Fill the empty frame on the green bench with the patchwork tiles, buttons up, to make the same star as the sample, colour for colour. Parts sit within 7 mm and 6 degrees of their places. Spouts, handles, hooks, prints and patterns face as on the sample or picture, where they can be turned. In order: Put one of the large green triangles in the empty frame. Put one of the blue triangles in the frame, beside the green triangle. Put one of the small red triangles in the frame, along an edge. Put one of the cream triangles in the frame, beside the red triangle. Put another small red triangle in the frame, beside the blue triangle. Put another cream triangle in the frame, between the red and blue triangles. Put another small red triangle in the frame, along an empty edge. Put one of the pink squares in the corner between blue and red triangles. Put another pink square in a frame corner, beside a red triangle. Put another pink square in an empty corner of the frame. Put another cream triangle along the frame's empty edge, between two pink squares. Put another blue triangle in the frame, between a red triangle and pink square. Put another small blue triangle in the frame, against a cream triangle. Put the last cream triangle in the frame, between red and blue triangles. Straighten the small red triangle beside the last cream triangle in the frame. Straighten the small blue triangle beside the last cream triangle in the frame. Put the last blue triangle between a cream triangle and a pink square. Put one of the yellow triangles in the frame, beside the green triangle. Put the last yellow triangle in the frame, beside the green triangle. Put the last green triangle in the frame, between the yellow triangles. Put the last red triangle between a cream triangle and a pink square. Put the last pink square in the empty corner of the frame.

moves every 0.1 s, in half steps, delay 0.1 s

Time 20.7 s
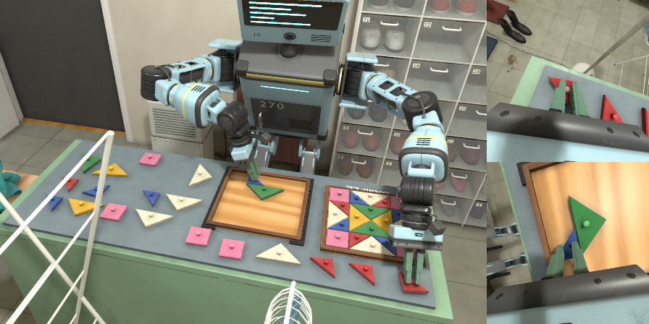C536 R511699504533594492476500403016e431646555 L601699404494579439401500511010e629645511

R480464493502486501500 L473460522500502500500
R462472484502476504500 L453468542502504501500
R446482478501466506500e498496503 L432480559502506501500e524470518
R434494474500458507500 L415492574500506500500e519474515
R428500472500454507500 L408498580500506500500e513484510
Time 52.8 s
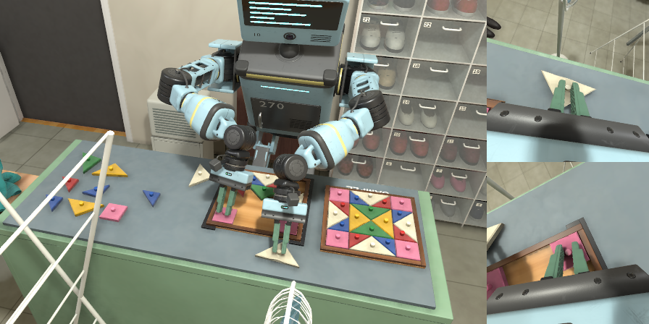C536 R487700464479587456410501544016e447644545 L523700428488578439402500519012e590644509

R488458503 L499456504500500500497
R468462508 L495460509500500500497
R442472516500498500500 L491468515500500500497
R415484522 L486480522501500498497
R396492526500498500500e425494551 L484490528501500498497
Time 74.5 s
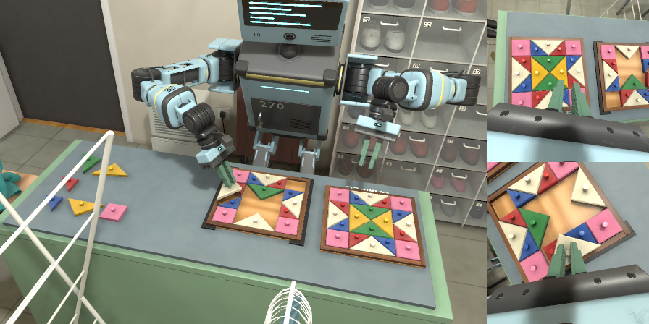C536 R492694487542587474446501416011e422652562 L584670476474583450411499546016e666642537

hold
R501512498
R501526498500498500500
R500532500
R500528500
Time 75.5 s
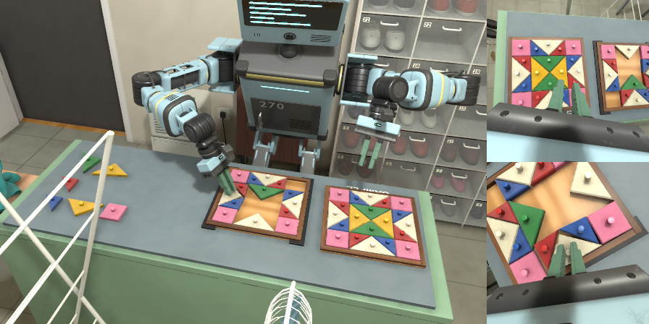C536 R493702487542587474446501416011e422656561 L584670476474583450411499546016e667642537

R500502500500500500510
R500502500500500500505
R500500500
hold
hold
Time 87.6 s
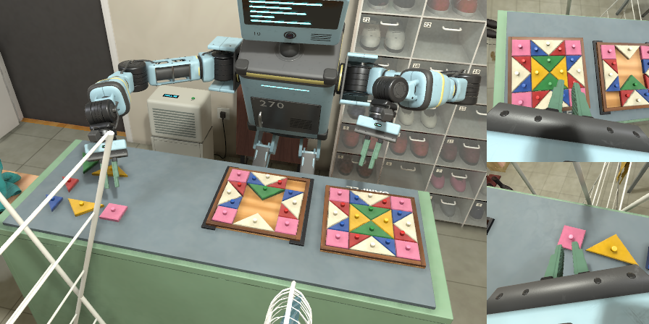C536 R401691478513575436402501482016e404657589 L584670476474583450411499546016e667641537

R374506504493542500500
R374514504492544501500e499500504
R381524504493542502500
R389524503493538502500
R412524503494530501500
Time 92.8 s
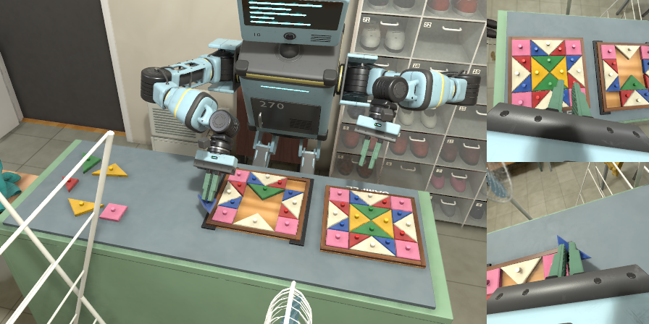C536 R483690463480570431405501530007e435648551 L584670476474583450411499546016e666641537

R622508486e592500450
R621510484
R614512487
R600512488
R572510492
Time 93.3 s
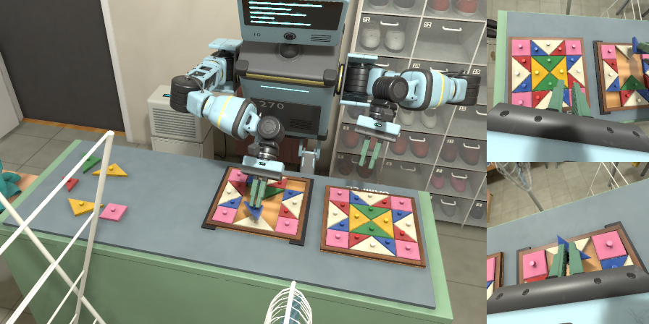C536 R514693460479570432405501530007e461650539 L584670476474583450411499546016e666641537

R544506496
R520502497
R506502499498498499500
hold
hold
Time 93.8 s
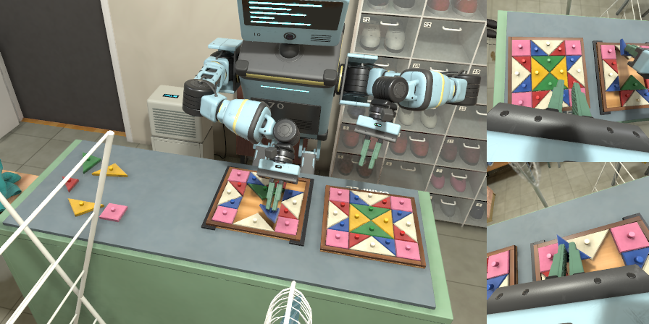C536 R520694459480570431404502529007e466651538 L584670476474583450411499546016e667641537

R499504502502496501500
R499508504502490501500
R499516504502488501500
R500522503503490500500
R500526503
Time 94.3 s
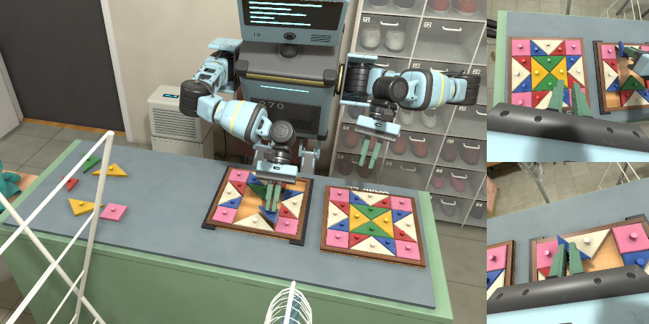C536 R520697460485570431403501522007e463652538 L584670476474583450411499546016e667641537

R502526501500498500500
R500522500
R500518500
hold
hold
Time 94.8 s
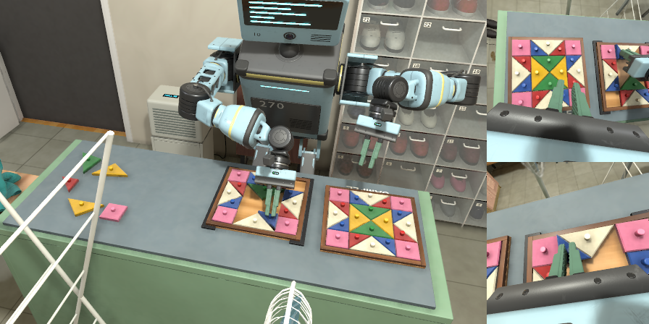C536 R520700460485570430402501522007e462655538 L584670476474583450411499546016e667641537

hold
R500514500504500501509
hold
R501508498502500501500
hold
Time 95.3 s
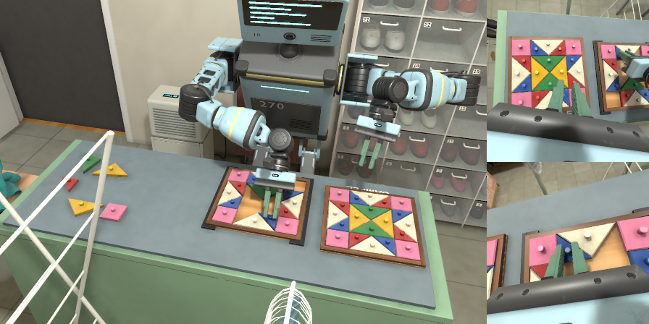C536 R520702460485571431402501522016e463655538 L584670476474583450411499546016e667642537

hold
R500500500
R500504500
R500506500
R500508500e499496502
hold
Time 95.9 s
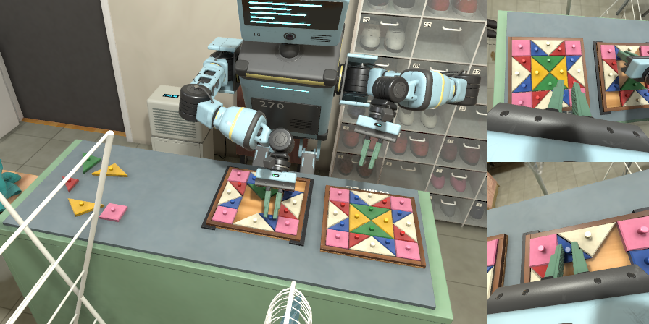C536 R520702460485570430402501522016e463655538 L584670476474583450411499546016e667641537

hold
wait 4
R500506500
R500500500
R498488499
R497470500
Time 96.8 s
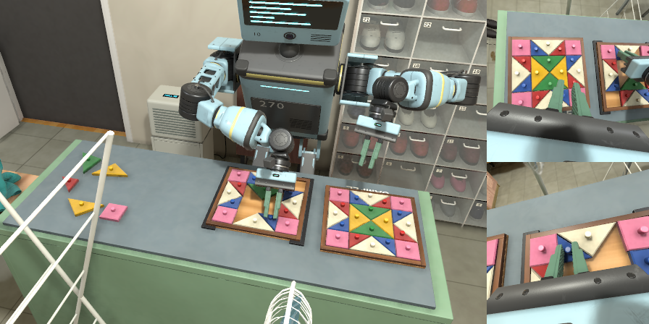C536 R520702460485570431402500522016e463654538 L584670476474583450411499546016e667641537

R489460501
R478458503
R449464504503502500500
R422476506506504499500
R395488508507504498500
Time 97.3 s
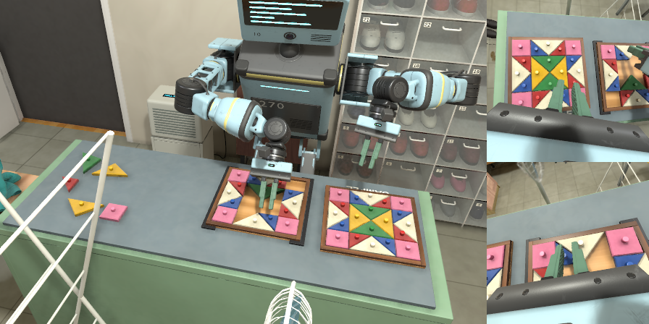C536 R512693461484571432403500523016e454649541 L584670476474583450411499546016e667641537

R379496510507504498500e409492539
R370500511507504498500
R371502514508506499500
R372502512508506499500
R373502511508504499500e430502552
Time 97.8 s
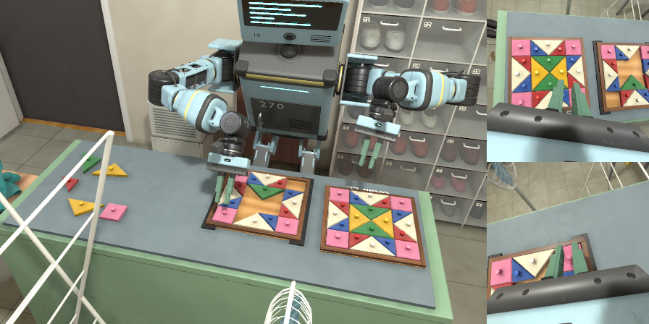C536 R479692464483576437404501527016e432649553 L584670476474583450411499546016e667642537

R372502512507504498500e437500552
R370500511507506498500
R372500512507506498500
R372500512508504499500
R372502512508504499500
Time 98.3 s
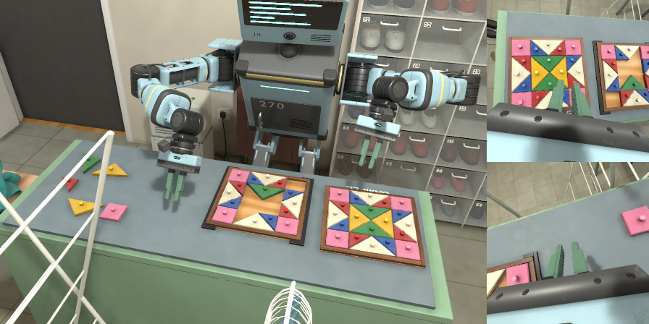C536 R445692467482580443405501531016e417651567 L584670476474583450411499546016e667641537

R372502512507506498500e470500535
R372502512507506498500
R372504512507504498500
R375514512507504498500
R375520512507506498500
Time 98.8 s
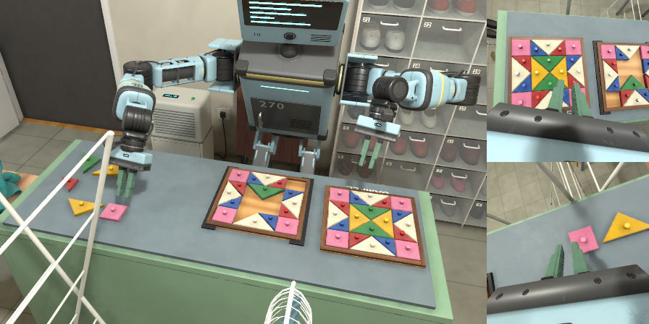C536 R411693470483584449406501534016e411653575 L584670476474583450411499546016e667641537

R382524512506506499500
R396526511506504499500
R427522507506502499500
R456516504
R480508503
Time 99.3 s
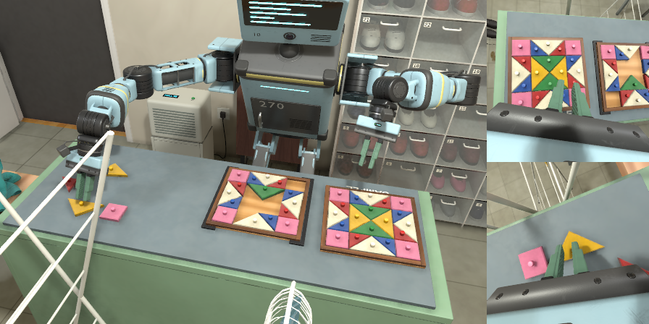C536 R385699473483587455407501538016e413656573 L584670476474583450411499546016e667641537

hold
hold
R501506498500502500507
R502512497
R502516497
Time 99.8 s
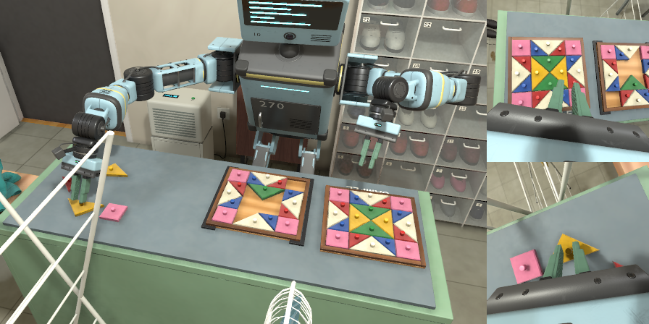C536 R383701473482587455408501538023e413657572 L584670476474583450411499546016e667641537

R501514498
R500512500
R500508500
hold
hold
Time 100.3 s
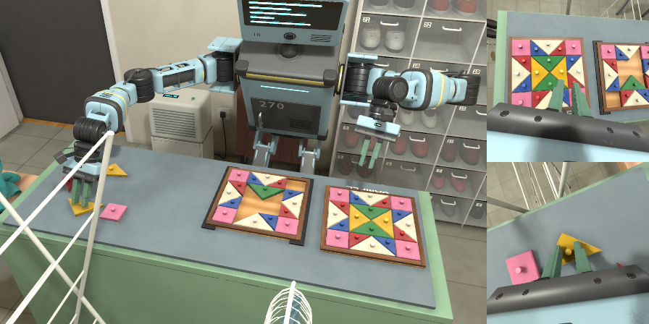C536 R383703473482587455408501538023e413658572 L584670476474583450411499546016e667641537

hold
R500500500500500500486
hold
hold
hold
R500498500
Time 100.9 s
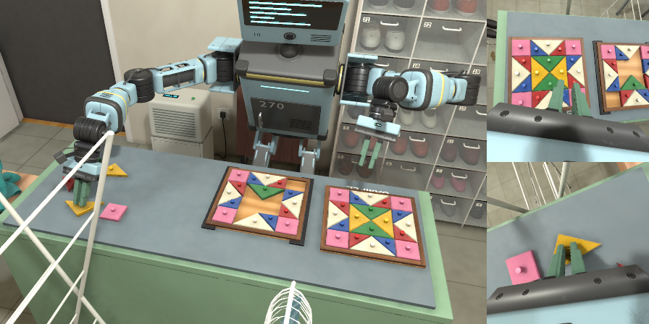C536 R383703473482587455408501538011e413658572 L584670476474583450411499546016e667641537

R500496500500500500497
R500486500
R500474500
R506462499500498500500
R514456501500494500500
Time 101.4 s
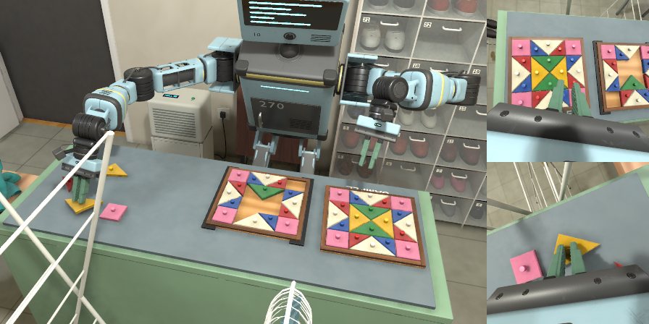C536 R384698473482587455407501538011e413656572 L584670476474583450411499546016e667641537

R536458502500486500500
R565470504501478498500e490482520
R594482506501468498500
R618492508500458500500
R627500509500454500500
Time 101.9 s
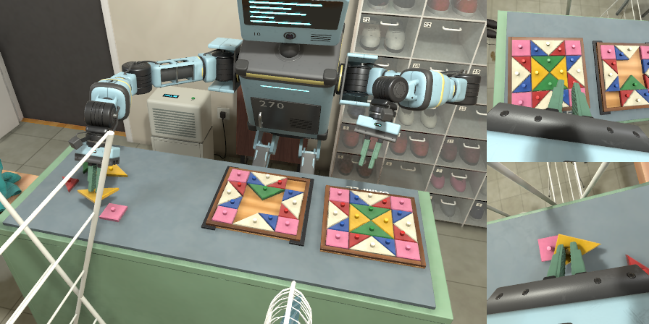C536 R403691474493587452401501515011e410653577 L584670476474583450411499546016e667641537

R631500510501452498500
R630502512501454498500
R631502510500454497500e505498491
R631502510500452497500
R630498512501452498500
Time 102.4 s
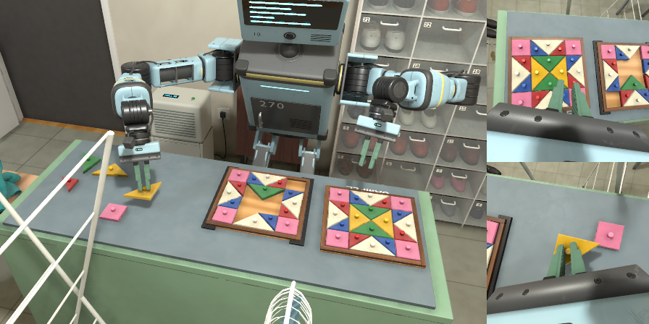C536 R438691477515587453404501472011e410653577 L584670476474583450411499546016e667641537

R633500511501452498500
R630500512500454500500
R631500513500454500500e530500458
R629502513501454498500e535498454
R630504512501452498500e541500453
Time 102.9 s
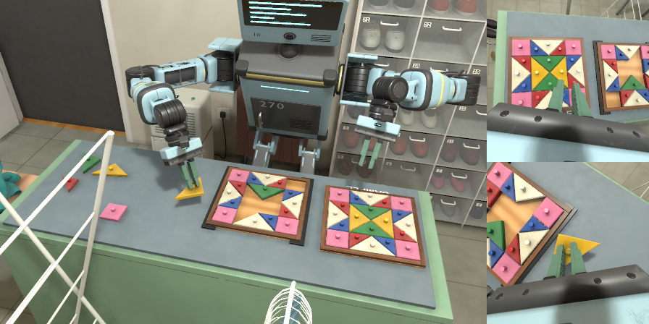C536 R473691480533587464425501434011e417654566 L584670476474583450411499546016e666642537

R627506512500454500500e547504448 Le500498500
R623510511500456500500e552504449
R611518513500460500500
R592504508498468499500
R560514508501478498500
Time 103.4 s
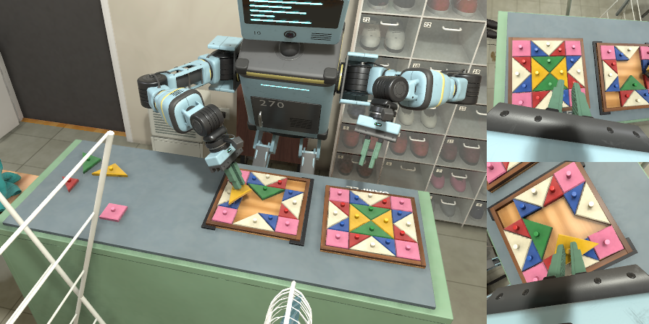C536 R504694483544587479455501411011e430655554 L584670476474583450411499546016e667641537

R530504503501488498500
R512502501500496500500
hold
hold
hold
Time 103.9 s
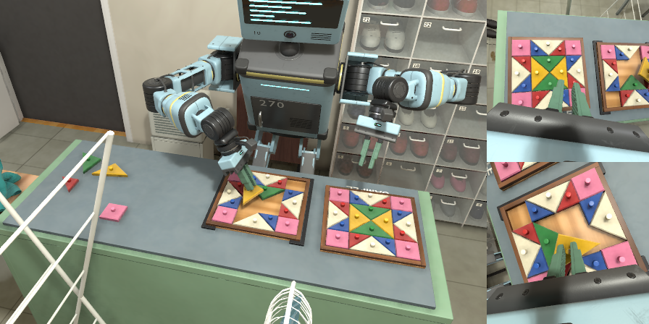C536 R508694484545587482460501408011e433656552 L584670476474583450411499546016e667641537

R496504499500512500500
R496508499498524499500
R496514499498526499500
R497518500498522499500
R498524499500514500500
